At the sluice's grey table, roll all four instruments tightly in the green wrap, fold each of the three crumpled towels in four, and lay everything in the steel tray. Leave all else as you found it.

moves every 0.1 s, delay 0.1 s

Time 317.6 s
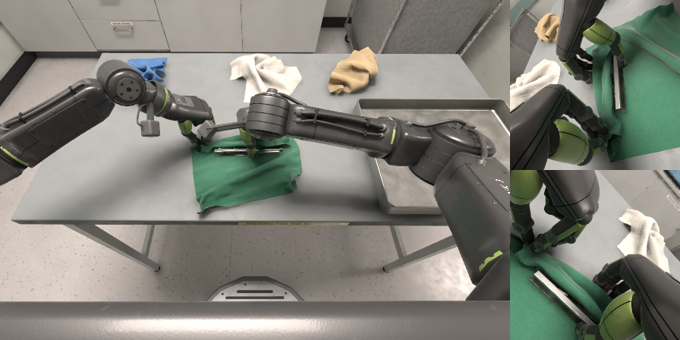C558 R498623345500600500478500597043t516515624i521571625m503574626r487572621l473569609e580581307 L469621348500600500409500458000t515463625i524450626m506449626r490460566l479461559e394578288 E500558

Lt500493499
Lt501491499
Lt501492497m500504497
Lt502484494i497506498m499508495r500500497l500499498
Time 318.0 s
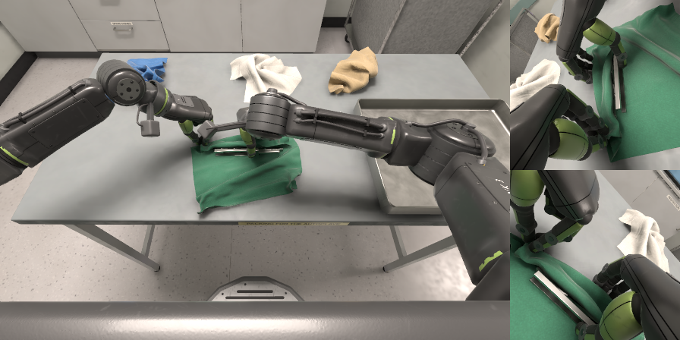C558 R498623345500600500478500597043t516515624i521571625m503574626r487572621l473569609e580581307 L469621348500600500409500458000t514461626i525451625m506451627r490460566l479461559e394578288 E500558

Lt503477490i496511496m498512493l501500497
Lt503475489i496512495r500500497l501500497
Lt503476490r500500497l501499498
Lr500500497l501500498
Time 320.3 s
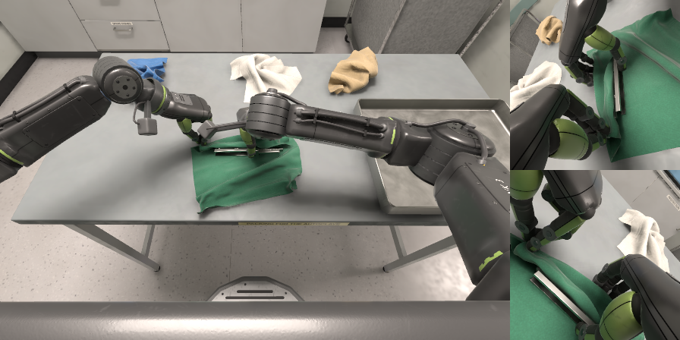C558 R498623345500600500478500597043t516515624i521571625m503574626r487572621l473569609e580581307 L469619347500600500409500458000t516458625i526451625m507454625r489457556l478458551e393577287 E500558

L500490492
L500493491
L500496489
L499499488
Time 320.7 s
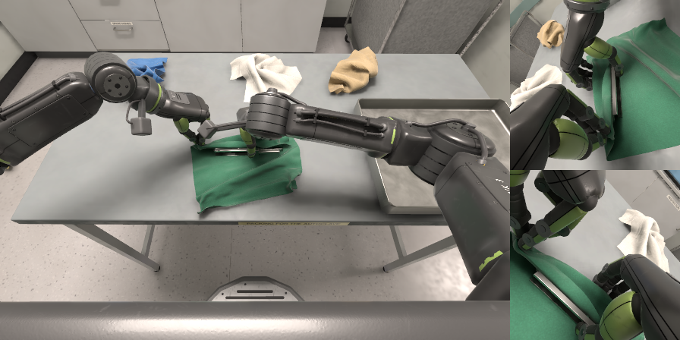C558 R498623345500600500478500597043t516515624i521571625m503574626r487572621l473569609e580581307 L469615343500600500409500458000t516458625i526451625m507454625r489457556l478458551e391574286 E500558

L500501487
L500503487
L500505487
L500506488
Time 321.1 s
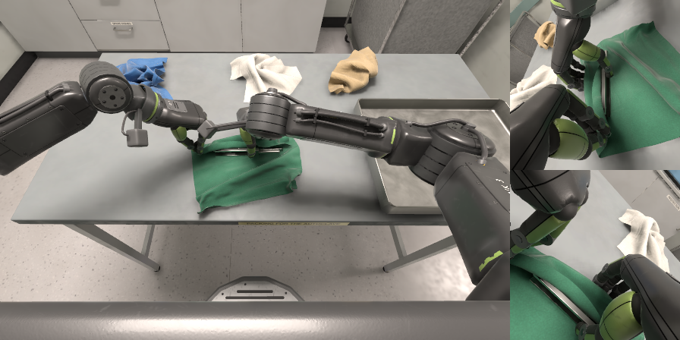C558 R498623345500600500478500597043t516515624i521571625m503574626r487572621l473569609e580581307 L468616338500600500409500458000t516458625i526451625m507454625r489457556l478458551e388574283 E500558

L500508490
L500509491
L500508492
L500507493
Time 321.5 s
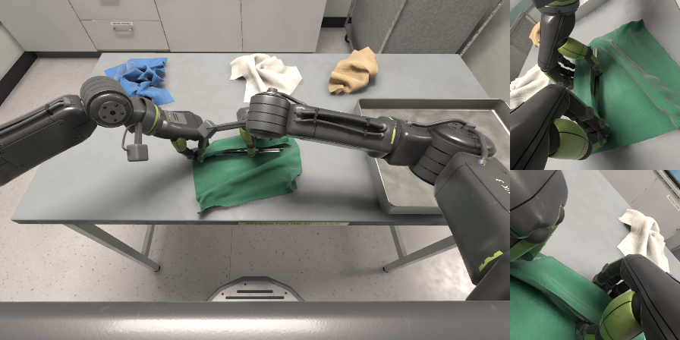C558 R498623345500600500478500597043t516515624i521571625m503574626r487572621l473569609e580581307 L468620334500600500409500458000t516458625i526451625m507454625r489457556l478458551e386575280 E500558

L501505495
L501502497
hold
L500500498
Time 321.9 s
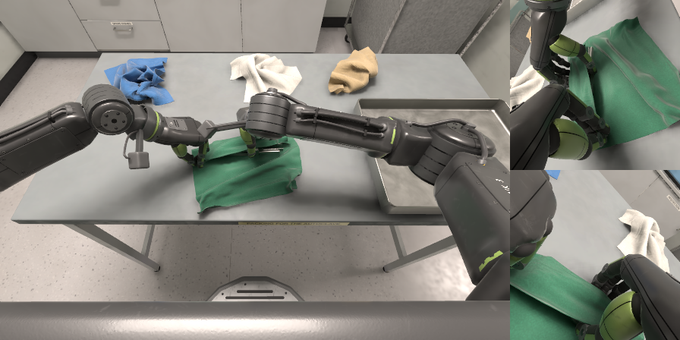C558 R498623345500600500477500597043t516515624i521571625m503574626r487572621l473569609e580581307 L468622333500600500409500458000t516458625i526451625m507454625r489457556l478458551e386576279 E500558

hold
L501499499
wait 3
L501500500
L502501502
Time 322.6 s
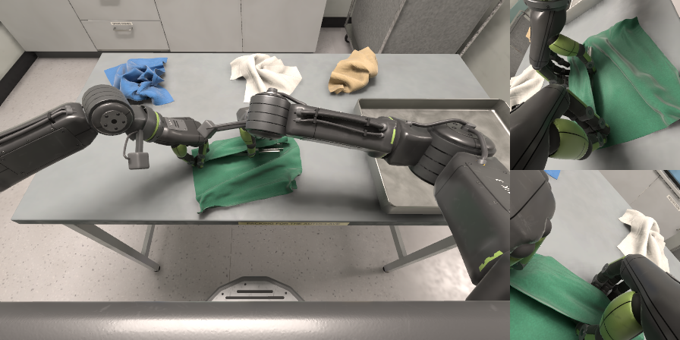C558 R498623345500600500477500597043t516515624i521571625m503575626r487572621l473569609e580581307 L468622333500600500409500458000t516458625i526451625m507454625r489457556l478458551e386576279 E500558

L502501505
L503501507
L503501507
L503501507
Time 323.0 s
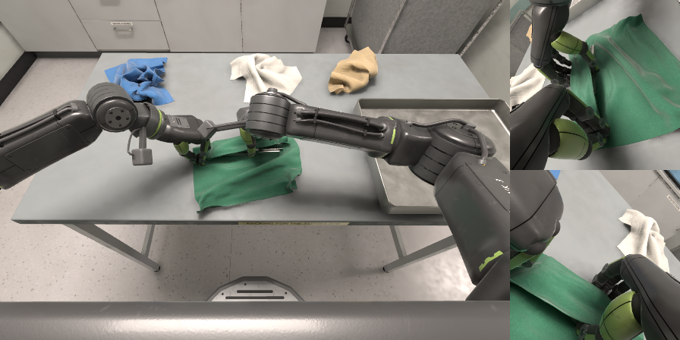C558 R498623345500600500478500597043t516515624i521571625m503575626r487572621l473569609e580581307 L469623335500600500409500458000t516458625i526451625m507454625r489457556l478458551e387577280 E500558

L502500506
L502500504
L501500502
hold
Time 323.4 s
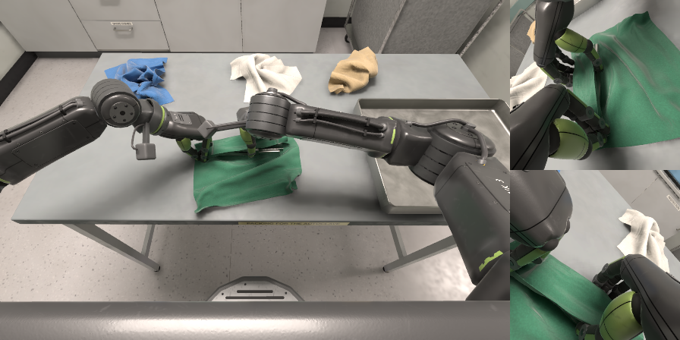C558 R498623345500600500478500597043t516515624i521571625m503575626r487572621l473569609e580581307 L469623338500600500409500458000t516458625i526451625m507454625r489457556l478458551e389578282 E500558

hold
Rt500512499i500495499m501496499r501500500l500501500 L500499499t501480491i495509496m498507495r500500501l500500501
Rt499505500i500502500m501501500r500505500l500505501 L499499499t500493496i497500499m500497498r500502504l501502502
Rt499497500i500510500m500508500r500511500l500514501 L499499498t500510500i499489500m501483501r501503508l500501504
Rt499493500i500513500m500510500r500512500l500517500 L499499498t500519501i499485500m501478502r500502505l501502505
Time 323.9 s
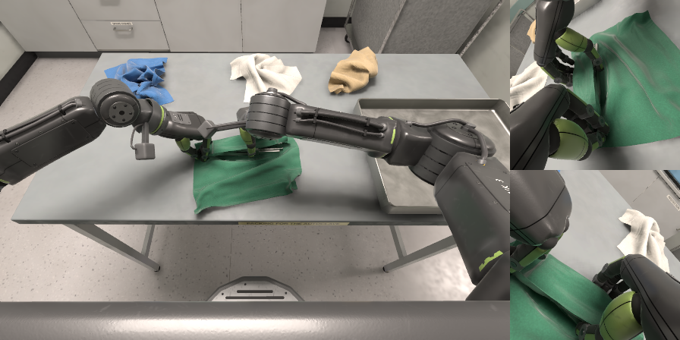C558 R498623345500600500478500597044t516515624i521573625m504576626r488575622l472572610e580581307 L469623337500600500409500458000t515456623i525448626m505453623r490458558l478459552e388577282 E500558

Rt499492500i500511500m500509499r500509500 L499499498t499522501i499483499m501481502
Rm500504500 L499498498t500512501i498485499r500500502l500500502
Rt500498500l500502500 L499498498t500503500i498492499m500495500l500500502
Rl500501500 L499498498i499499500r500500502
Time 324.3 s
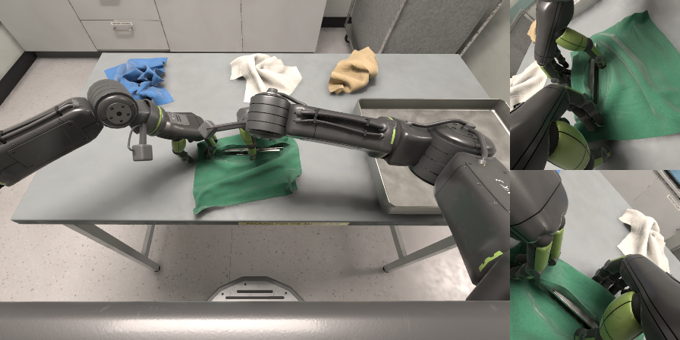C558 R498623345500600500478500597062t515508624i521585625m504586625r487586622l472587609e580581307 L468623337500600500409500458030t515476624i524429625m507433625r490460563l478460556e388577281 E500558

Li500502501m500499500r500500502l500500502
Li501503501r500500502
hold
Ll501500501
Li500501500
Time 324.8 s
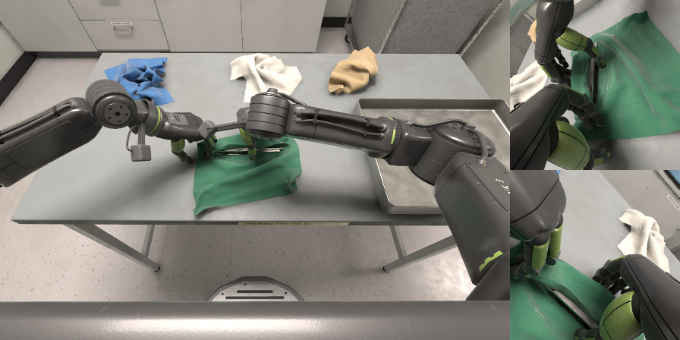C558 R498623345500600500478500597063t515508624i521586625m504585626r487586622l472588609e580581307 L468623337500600500409500458028t515475624i524431626m506431625r490460566l478460559e387577281 E500558

R501497499 L501498499
R501495499 L501497499l500501501
R501490499 L500496498
R501486499 L499495498
R501482499 L499493498
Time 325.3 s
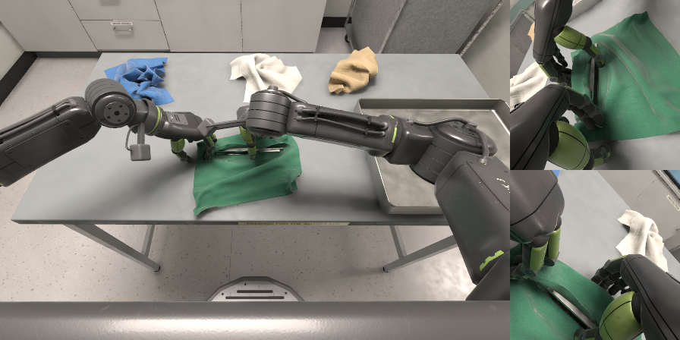C558 R498621345500600500478500597063t515508624i521586625m504585626r487586622l472588609e580580307 L468622336500600500409500458028t515475624i524432626m506431625r490460566l479461560e387577281 E500558

R501480498500499500500 L499492498
R503482496500496500500 L498492498
R506486494500492500500 L498492497
R508490492500489500500 L499492497
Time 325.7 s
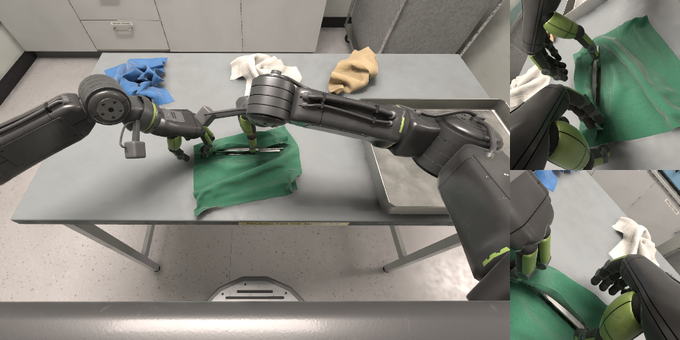C558 R499614345500600500475500597063t515508624i521586625m504585626r487586622l472588609e581577308 L467620336500600500409500458028t515475624i524432626m506431625r490460566l478461560e386575280 E500558

R510493490500487500500 L499492498
R511495489500485500500 L498492498
R511496489500484501500e523493492 L498492497
R511496489500484501500 L499492496
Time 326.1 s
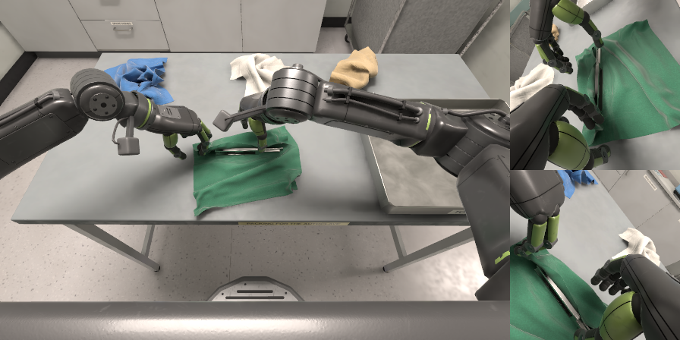C558 R502611341500600500457500590063t515508624i521586625m504585626r487586622l472588609e589575306 L465617335500600500409500458028t515475624i524432626m506431625r490460566l478461560e385574279 E500558

R512496488500484500500 L500492495
R512496488500484500500 L501494492500501500500
R511496489500484500500 L502495490500502500500
R511496489500483500500 L503496487500503500500
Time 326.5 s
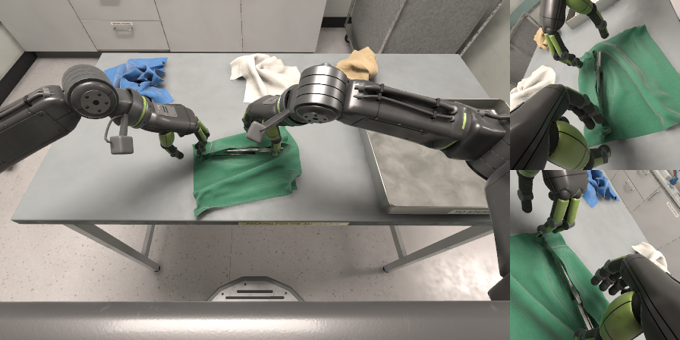C558 R507610336500600500436500577063t515508624i521586625m504585626r487586622l472588609e598572302 L465614333500600500409500459028t515475624i524432626m506431625r490460566l478461560e384573279 E500558

R511497489500484500500 L503497486500503500500
R510498488500484500500 L504497484500503500500
R509499488500484500500 L504497484500503500500
R509500489500484500500 L504497485500503500500
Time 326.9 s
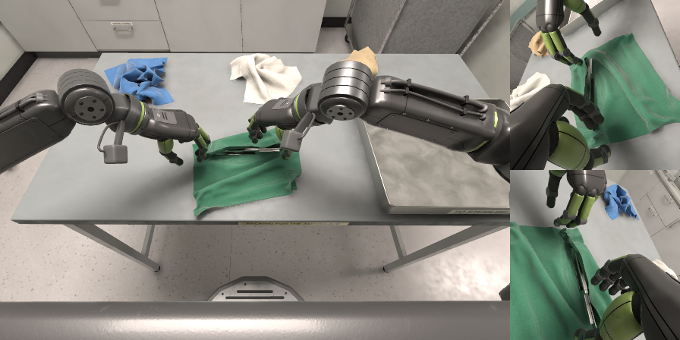C558 R511609332500600500419500559063t515508624i521586625m504585626r487586622l472588609e605570298 L466613328500600500407500463028t515475624i524432626m506431625r490460566l478461560e383572277 E500558

R508502489500484500500 L504497485500503500500
R507503489500484500500 L504497484500503500500
R508502488500484500500 L504497484499503500500
R508502488500483500500 L504497484499503500500
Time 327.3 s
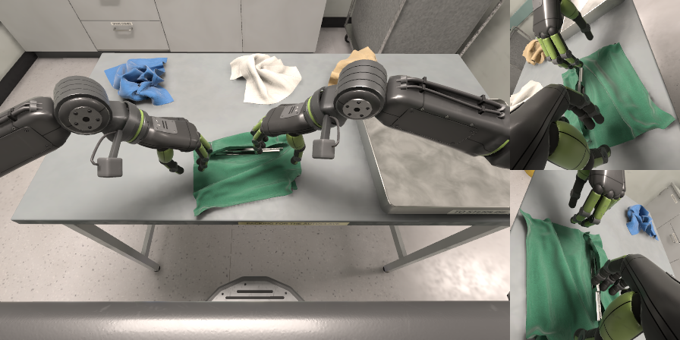C558 R515610327500600500407500537063t515508624i521586625m504585626r487586622l472588609e609570295 L468612321500600501406500467028t515475624i524432626m506431625r490460566l478461560e381572275 E500558

R507502489500483500500 L504497485500503500500
R507503489500484500500 L504497485
R507503489500485500500 L504497485500502500500
R507502489500486500500e503497498 L503497486500503500500
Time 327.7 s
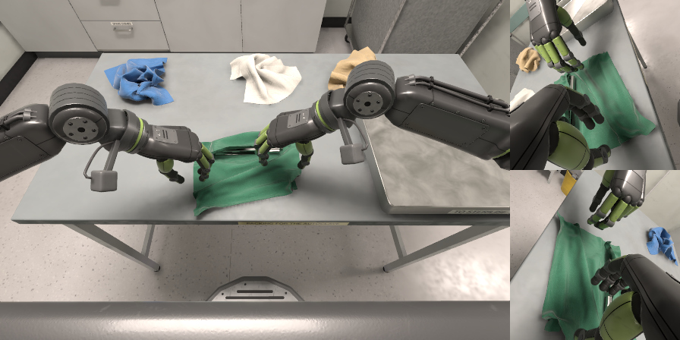C558 R518611322500600500401500513063t515508624i521586625m504585626r487586622l472588609e612570292 L469611315500600500404500471028t515475624i524432626m506431625r490460566l478461560e381571274 E500558

R506501491500487500500 L503497488500503500500e498496499
R504501493500490500500 L502498491
R503500495500494500500 L502498494500501500500
L501499496
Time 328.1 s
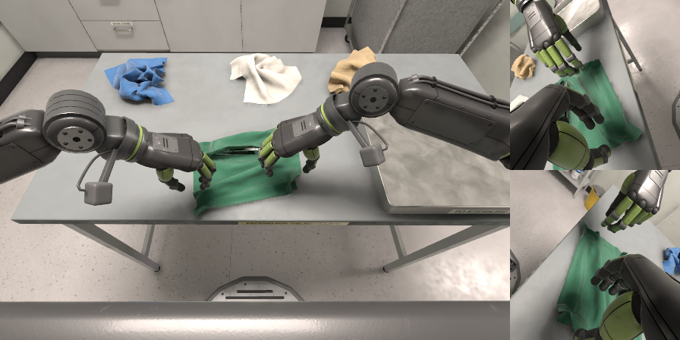C558 R520612319499600500400499494063t515508624i521586625m504585626r487586622l472588609e613569292 L470610310500600500403500474028t515475624i524432626m506431625r490460566l478461560e380570273 E500558

hold
hold
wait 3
R499500499
L500499499
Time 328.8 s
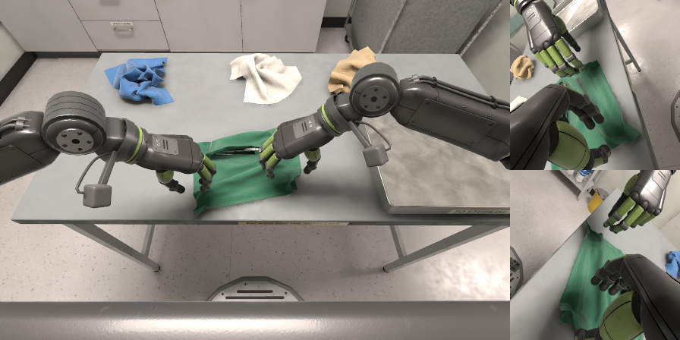C558 R521612318499600500400500492063t515508624i521586625m504585626r487586622l472588609e613569292 L471610309500600500403500474028t515475624i524432626m506431625r490460566l478461560e380570273 E500558

R500499499
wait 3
Rt500497501i500505501m500502500r500496499
Rt500490501i501512501m501509501r500481492l502486501
Rt500484499i502514500m502516500r502460473l506461490
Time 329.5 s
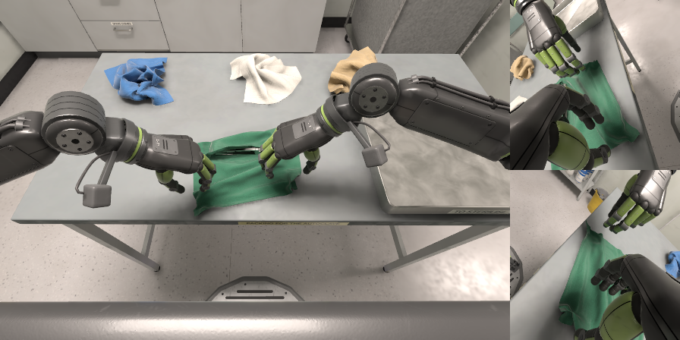C558 R520612318499600500400499492064t515507625i521587626m504586626r487585621l472588609e613569292 L471610309500600500403500475028t515475624i524432626m506431625r490460566l478461560e380570273 E500558

Rt500484498i502511499m502518500r502461455l507452466
Ri501509498m502512499r504477455l504468453
Rm501506499r502493472
Rr500499490l500501482
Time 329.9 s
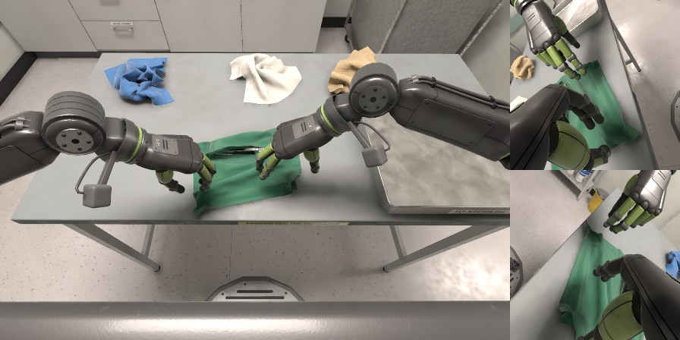C558 R520612318499600500400500492096t515489623i524603625m506604626r490541578l479537578e613569292 L470610309500600500403500474028t515475624i524432626m506431625r490460566l478461560e380570273 E500558

Rl501500496
R501500499t500513501i500490501m500491500r500500498l500501497 L501500499t500503500i500496500m500497500
R501501498500499499500t500516501i500488501m500488500l500501498 L502502499500501500500
R502502498i500487500m500488500r500500499 L503503498t500503500i500497500
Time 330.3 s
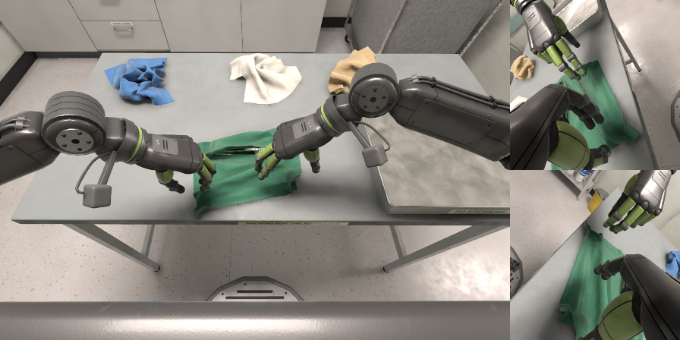C558 R520612318499600500400500492096t515491624i523603625m506604625r490540567l479538561e613569292 L471610309500600500403500475029t515475624i524431626m506431625r490460566l478461560e380570273 E500558

R502502498500499500500t500511500i500489500m500488500 L504503498500501500500
R502502497t500514500i500488500m500488500 L504503497500502500500
R502502497500499500500t500514500i500488500m500488500 L504504498
R502502498500499500500t500512500i500489500m500488500 L504503498500501500500
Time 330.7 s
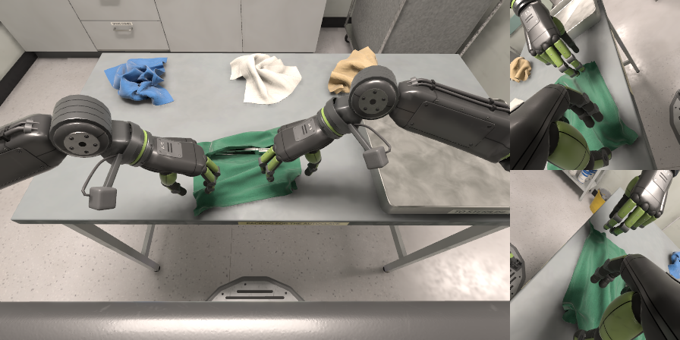C558 R521614317500600500400500491063t515509624i523586626m506588625r490540566l478539560e613569291 L472612309500600500403500477035t515478624i524428626m507428625r490460566l478461560e381571274 E500558

R502502498500499500500t500510500i500488500m500488500 L504503498501502500500
R502502498t500509500i500489500m500488500 L503503498
R502502498500499500500t500500499i500498500m500499500 L503503498500501500500
R502502498t500499500i500497500m500498500 L504503497500501500500
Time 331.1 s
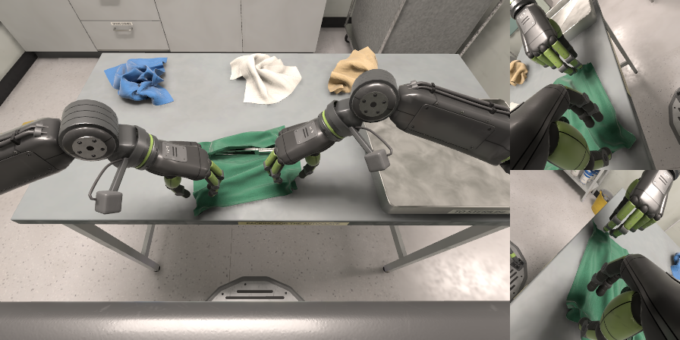C558 R522615317500600500401500489037t515522624i523573626m506574625r490540566l478539560e613570290 L473613308500600500402500479035t515478624i524428626m507428625r490460566l478461560e381573275 E500558

R502502497500499500500t500501500m500498500 L504504498500502500500
R502502497t501507499i500495499m500494499r500500498l500500499 L504504498
R502502498500499500500t500501500i500499500m500499500r500501500l501500500 L504503498500501500500
R502502498t500503499i500497499m500498499 L504503498500501500500
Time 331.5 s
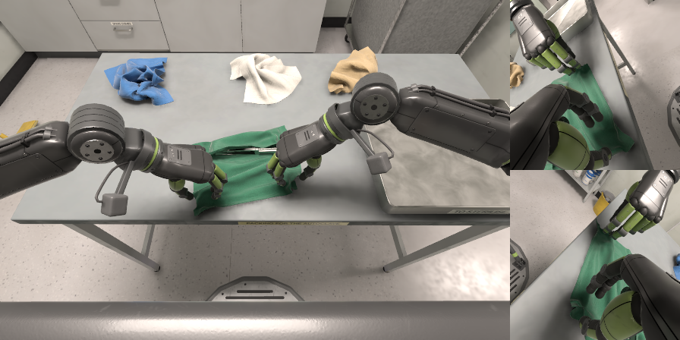C558 R523616316500600500401500488029t515525624i523568625m506569625r490540566l478539559e614570290 L475616308500600500402500481035t515478624i524428626m506428625r490460566l478461560e382574276 E500558

R502502498500499500500t500499500i501500500m500499500r500500501 L503504498500501500500
R501501498t500501500i500499500 L503503498500501500500
Rt500505500i500498500m500497500r500500498l500500498
Rt501510498i499495499m500495499r500500497
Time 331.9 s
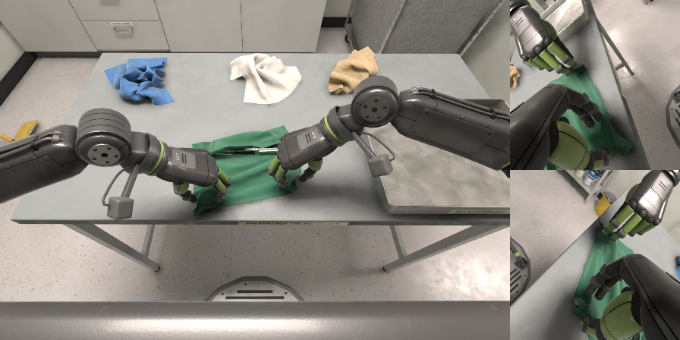C558 R523617316500600500401500487026t515526624i524567625m506568625r490540566l479539560e614571289 L476617307500600500402500482035t515478624i524428626m506428625r490460566l478461560e383575276 E500558

Rt500499500i500501500m500500501r500500501l500500501
Rt500496501m500502501r500500502l500500501
hold
hold
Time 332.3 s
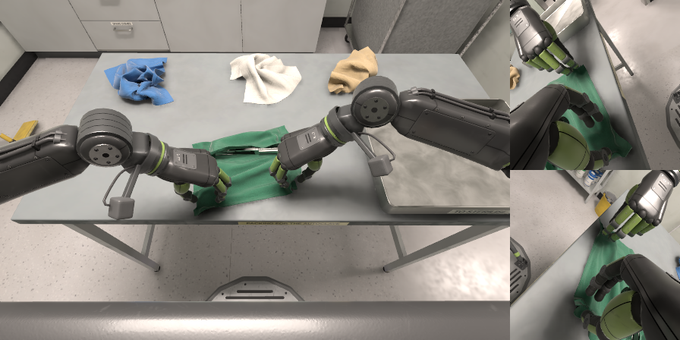C558 R523617316500600500401500487022t515529623i523566625m506566625r490540566l479539559e614571289 L477618307500600500402500483035t515478624i524428626m506428625r490460566l478461560e384575276 E500558

Rt500499500
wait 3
R500501499 L500501499
R500503499 L500503499
R500507500 L500506499
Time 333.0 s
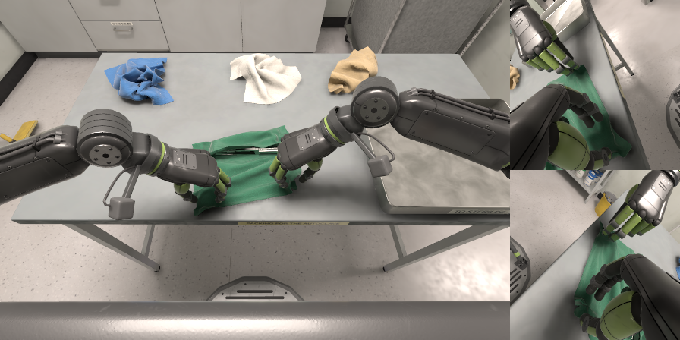C558 R523618316500600500401500487026t515527624i524567625m506567626r490540566l479539559e614571289 L477618307500600500402500483035t515478624i524428626m506428625r490460566l478461560e384576276 E500558

R499509500 L500509498
R499510500 L501510498
R499510500 L500509499
R499507500 L500507499
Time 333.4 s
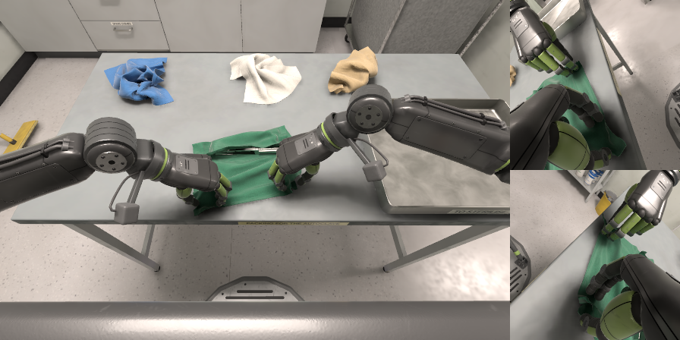C558 R523622316500600500401500487026t515527624i524567625m506567626r490540566l479539559e614573289 L477622307500600500402500483035t515478624i524428626m506428625r490460566l478461560e384577276 E500558

R499504500 L500504499
hold
L500501499
Rm500501500
hold
Rt500504500i500496500m500495500 Lt501495500i500506500m500505500
Rm500495500 L501501499
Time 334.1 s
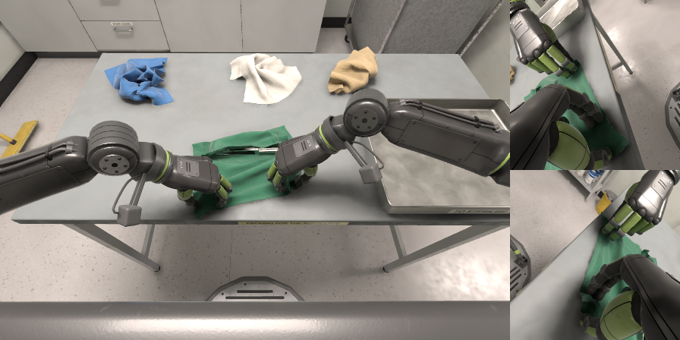C558 R522624316500600500401500486025t515527624i524567625m506567625r490540566l479539559e613574289 L477623307500600500402500483035t515478624i524428626m506428625r490460566l478461560e384578275 E500558

Rm500495500 Lt500495500i500506500
R499500499t500504500i500496500m500495500 L502501499t500496500i500506500m500505500
Ri500496500m500495500 Lt500496500i500506499m500505500
R499500499t500503500i500495500m500495500 L501501499t500496500i500507499m500505500
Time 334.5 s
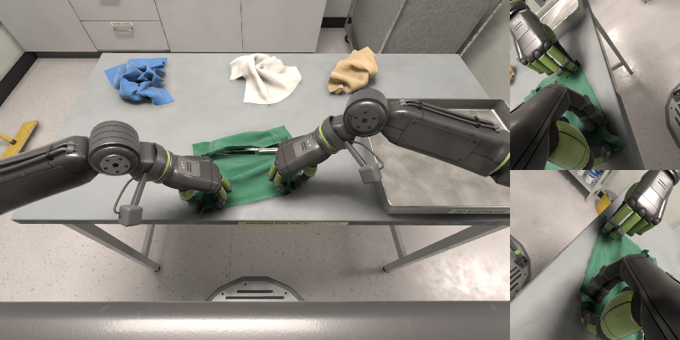C558 R522624316500600500401500487017t515531624i524563625m506561625r490540566l479539559e613574289 L477623307501600500402501483024t515473624i524434626m506434625r490460566l478461560e384578276 E500558

Rt500503500i500495500m500495500 L501502499t500496500i500507499m500505500
R499500499t500504500i500495500m500495500 L502501500t500496500m500505500
Ri500495500m500495500 L502501500t500496500i500504500m500505500
Rt499504500i500495500m500495500 L502501499t500496500i500504500m500505500
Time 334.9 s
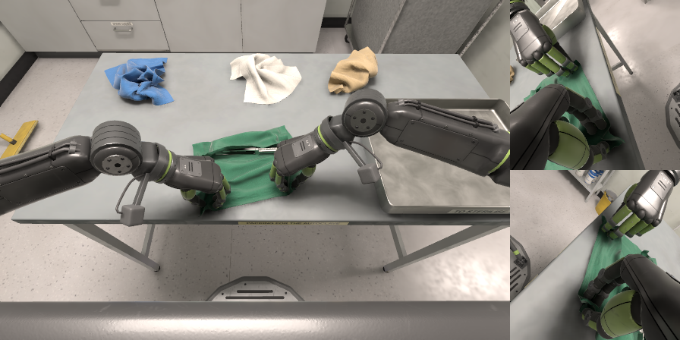C558 R522624316500600500401500487007t516535624i524557625m506555625r490540566l479539559e613574290 L478623307500600500402500483013t515470624i524442625m506440625r490460566l478461560e385578277 E500558

R499500499t499504500i500495500m500495500 L502501499t500495500i500504500m500505500
Rt500504500i500495500m500495500 L502501499t500495500i500504500m500505500
R499500499t500505500i500495499m500496500 L502501499t500495500i500504500m500505500
Rt500506500i500495499 Lt500495500i500504500m500506500
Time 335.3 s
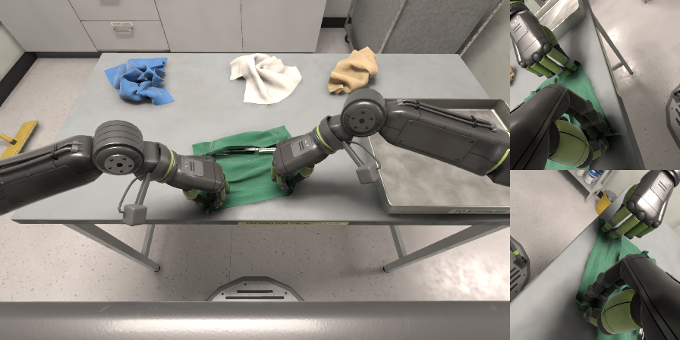C558 R521624316500600500401500487000t515537625i524552626m507550626r490540566l479539559e612574290 L479623307500600500402500483004t515465624i524446625m507446626r490460566l478461560e385579277 E500558

Rt500504499i499498499 Lt500495500i499505500m500506500
Rt501515495i497493498m499492496r500500498l500500499 Lt500494500
Rt502526489i496488495m498487493r500500497l500500497 Lt500493500i499504499
Rt504533484i495485493m497484490 L499502499t500492499
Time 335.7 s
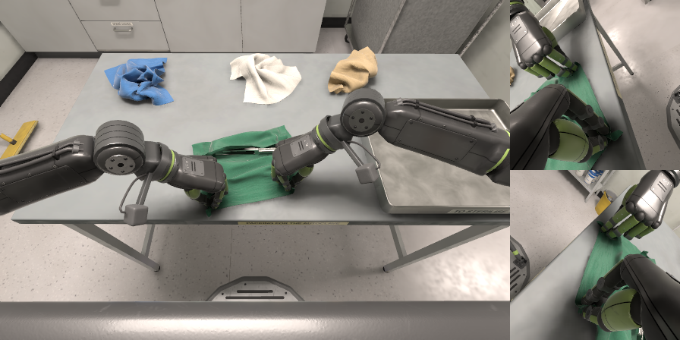C558 R521623316500600500401500487000t515537626i524549625m507549626r490540566l479539559e612574290 L479623307501600500402501483000t515462625i524450626m507451626r490460566l478461560e385579277 E500558

Rt504533485i495486493r500500497 L499502499500500501500t501491496i499505498m499505497l500500499
Ri494487494r500500497l501501498 Lt502480492i497510496m498510494r500500497l501500498
Rl501501498 Lt503471486i495515493m498514491l501500497
Rr500500497l501501498 Lt504469485i495515493m498514491r500500497
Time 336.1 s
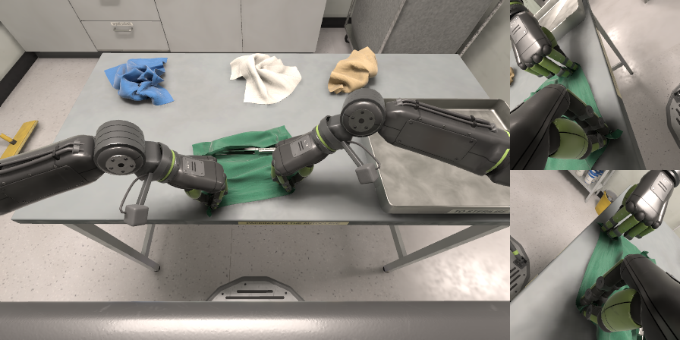C558 R521623316500600500401500487000t515539625i526547625m507549626r491540562l479540556e612574290 L479623307500600500401500483000t514460625i525450625m506452626r490460566l478461559e386579277 E500558

R501500500l500500498 L499500500i495515493r500500497l501499497
R501498500r499500497l500500498 L499498501r500500497
R500494501l500500498 L499493502m498514492r500500497l501499498
R500489503r500501498l500501498 L500488504r500500497l500500498
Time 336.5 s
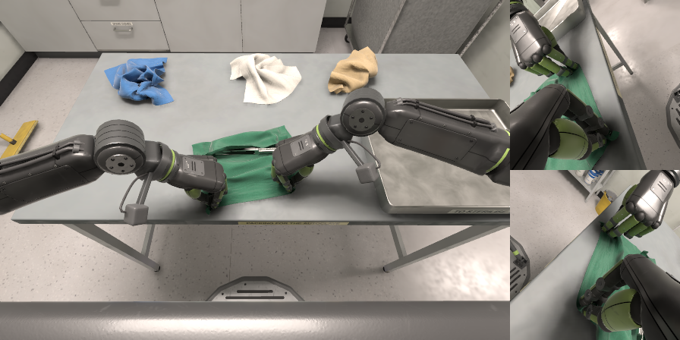C558 R521623316500600500401500486000t515539625i526547625m507549626r490540559l479540553e612574290 L479623307500600500401500483000t515458624i525451625m506454624r490460562l479460556e386579277 E500558

R500485504500501500500 L500484505i493513494l500500498
R500484504l500501499 L500481506r500499497l500500498
R500484505500501500500r499501499 L500481507l500499498
R500484506499501500500 L500481509499500500500
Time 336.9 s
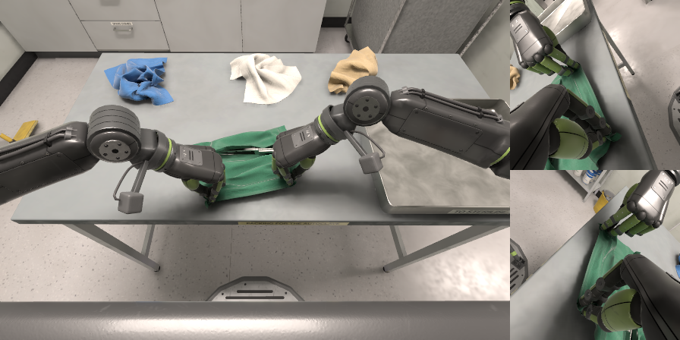C558 R521618318500600500401500487000t515539625i526547625m507549626r491541557l478541551e612572291 L479617310500600500402500483000t516456624i527451625m506455625r490460559l479460553e386577279 E500558

R500485508498501500500r499501499 L500482510498500500500r499499499l500499499
R500486509498501500500r500502499 L500483511497500500500l500499499
R500486509497501500500 L499484512497501500500r500499499
R500486510497501500500 L499484513497500500500r500499499
